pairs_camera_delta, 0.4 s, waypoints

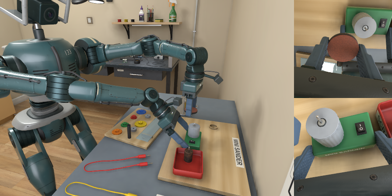R 151 147 746, 69 72 6, -31 37 -88, 103. L 171 47 761, -1 92 39, -47 34 -82, 48. Base. Camera 469, -1 -92 -39

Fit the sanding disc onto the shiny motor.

R: position x=+0 y=+5 z=+1 rotation rx=+0.0 ry=-0.3 rz=+0.1 grip=-10 | L: position x=+9 y=+26 z=-39 rotation rx=-0.2 ry=+0.1 rz=-0.4 grip=-10 | base forward=+0 left=+0 turn_left=+0.0
